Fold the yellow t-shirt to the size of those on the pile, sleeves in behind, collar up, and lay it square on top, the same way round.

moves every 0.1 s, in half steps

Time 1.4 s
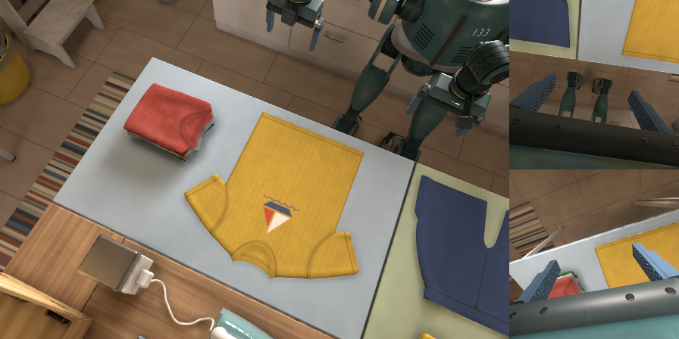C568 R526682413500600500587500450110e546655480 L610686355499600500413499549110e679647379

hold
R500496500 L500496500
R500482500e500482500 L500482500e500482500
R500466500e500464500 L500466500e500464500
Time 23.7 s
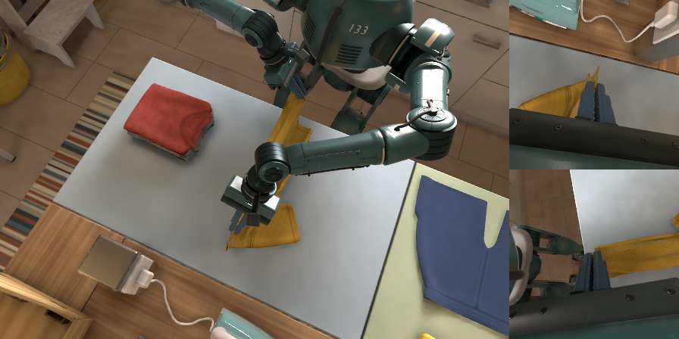C568 R534702383553581475458500409002e451665446 L492704294466585460412486545004e585650329

R462542519503500505500 L462542519503502505500
R462542519503500505500 L462542519
R461542521503500505500 L459542520501502504500
R461542521503500505500 L461542523501502504500
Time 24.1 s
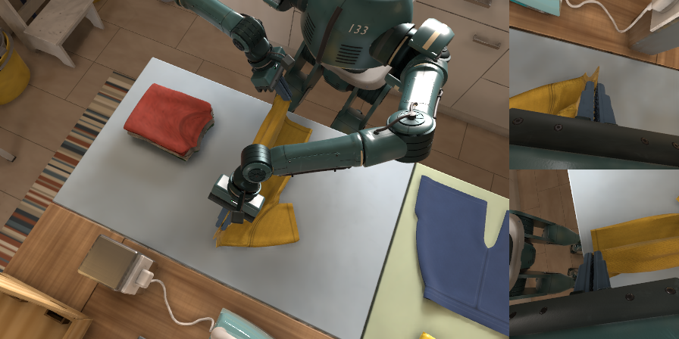C568 R526711387550583477458500409002e448670454 L484712298463585462413483546004e578655330

R459542520501500504500 L461542521501500504500
R459542520501500504500 L461542521501500504500
R461540521503500505500e494514538 L461540521501502504500e465520513
R463540519503500505500e495510536 L461538521501502504500
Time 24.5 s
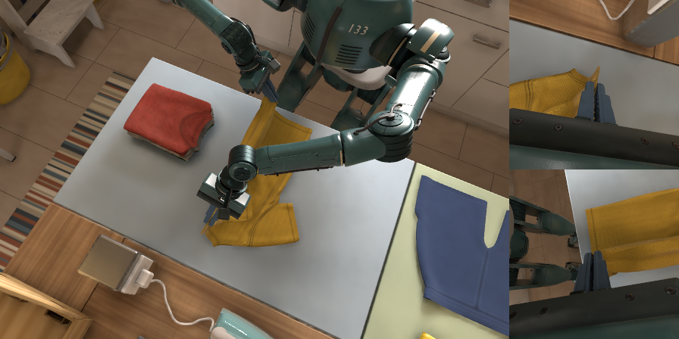C568 R517720392547585478457500410002e446675462 L476721302461584463414480546004e570660332

R463538519503500505500 L463538519503500505500
R463536519503500505500 L463538519503500505500
R464534517503500505500 L466536518501502504500
R466534516501500504500 L466532518501502504500
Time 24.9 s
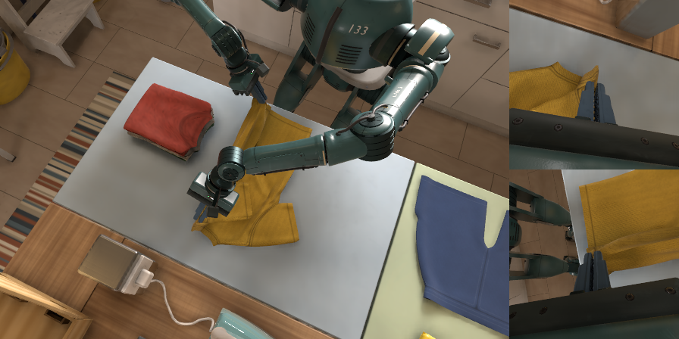C568 R510728395545587479458500409002e445678469 L468729306459584465414477547004e564665335

R468530516501500504500 L468530516501502504500
R471528514503500505500 L470528516501500504500
R471526514503500505500 L471526514501500504500
R471524514 L471526514
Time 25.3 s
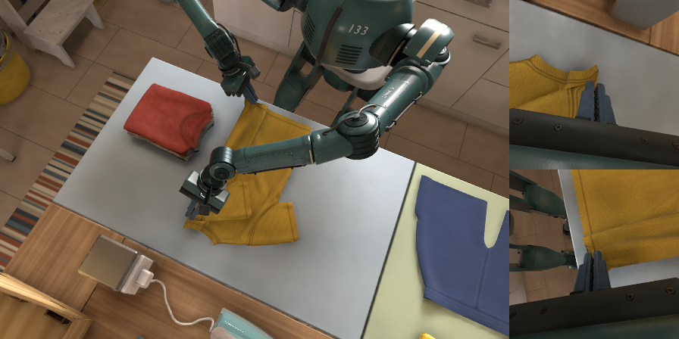C568 R503734399542589480458500409002e445680475 L462735309456583466415475546004e558671339

R471524514501500504500 L471524514
R473522513 L473522515
R475520511503500505500 L475520511500500502500
R478518510 L478518510
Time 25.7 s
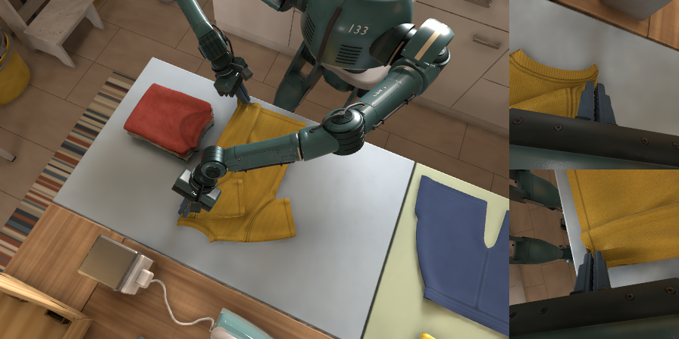C568 R498738401540590482458500409002e446682480 L456740312456583466415474547004e553676343

R482516509502500502500 L482516509500502502500
R486512507502500502500 L486512507
R491506504 L491506504
L496504501502500500500
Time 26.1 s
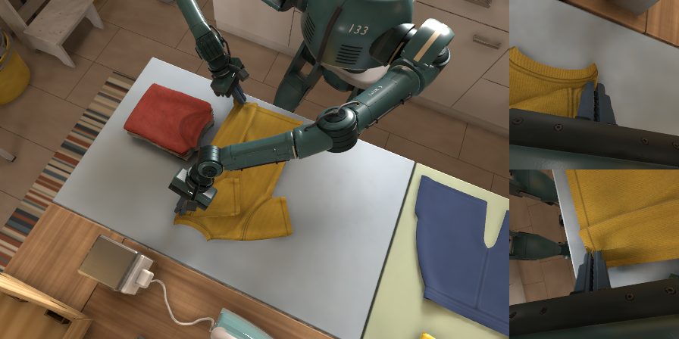C568 R495740403539591482458500409002e446683481 L453741314455583466416474547004e550679346

R500500500 L500504500
hold
hold
R494496501503500505500 L498500502
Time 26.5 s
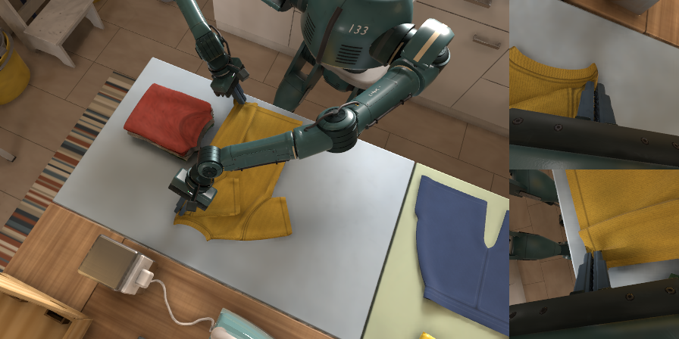C568 R495740403538591482458500409002e446683481 L454741314455583466416474547004e550680346

R489490504504500511500 L495496503500500502500
R484486507505500513500 L491492502502500502500
R482486509506500511500 L489488502
R480490508506500511500 L489490504
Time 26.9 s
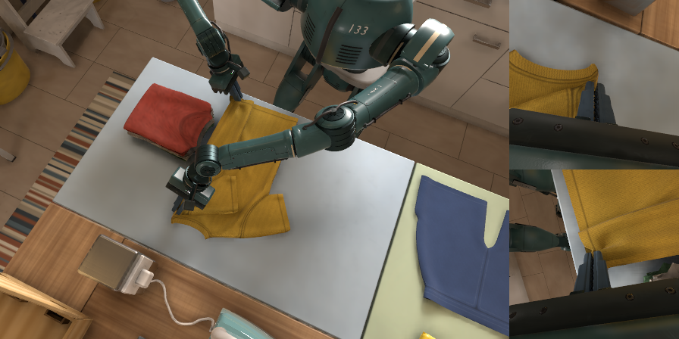C568 R492737404530594486457500410002e446681481 L452740314454583467416472547004e549680347

R480494510506500511500 L491492506500500502500
R482500511506500511500 L491498504
R484506509506500509500 L491502502
R484512507506500509500e499494494 L491508504502502502500
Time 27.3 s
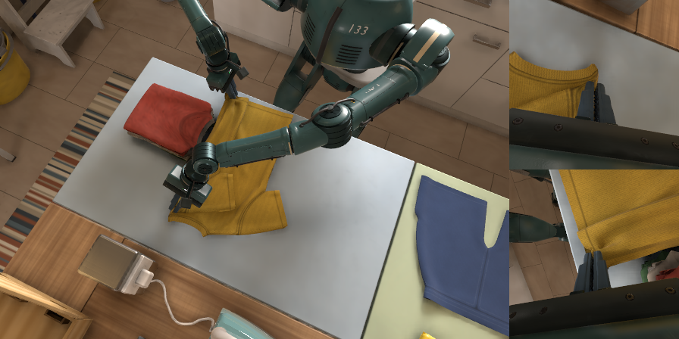C568 R488738406523597490457501410002e446679481 L450739315454582467416472547004e547680349

R484514507504500511500e501492494 L493510503
R487514505504500511500 L493510503
R489512504504500509500 L493506503500500502500
R493506503 L496502501
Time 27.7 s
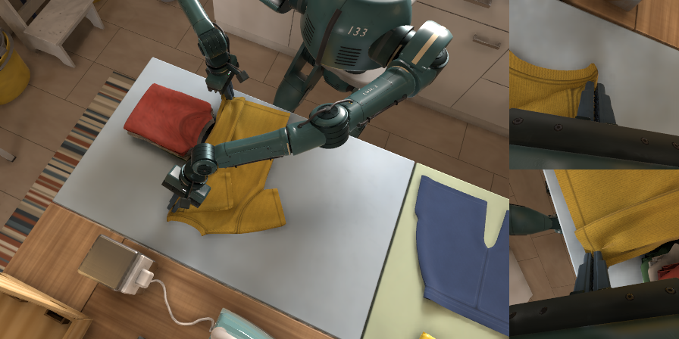C568 R485740407516598492457500410002e446678479 L449741316452582468417471548004e547683350

R498504502502500502500
L500502500
hold
hold
hold
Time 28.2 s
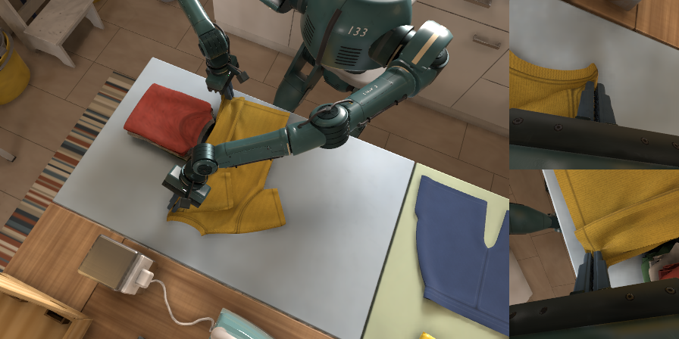C568 R485741407516599493457500410002e446678479 L449741316452582468417471548004e547683350

R511486496499500494500 L509486496500498498500
R524470491496500489500 L518472489499498496500
R534454484495500487500 L528458483497498493500
R538448481495498487500 L532450484497498493500
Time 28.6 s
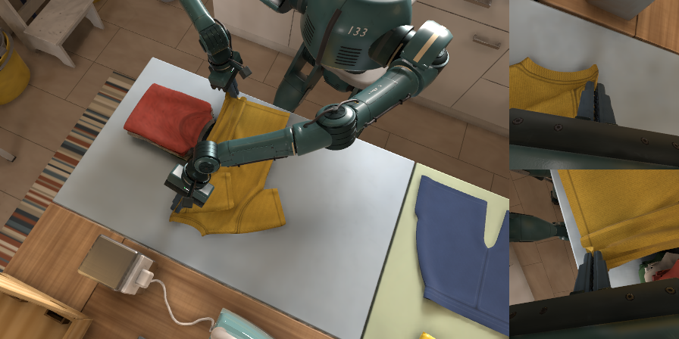C568 R491734405523597490457500410002e446677478 L453735314456583466416474547004e549678347

R543442480495500487500 L537444481497498493500
R547440479495500487500 L539442479497498493500
R549438477495500487500 L541440480497498493500
R549438477495500487500 L541440480499498494500
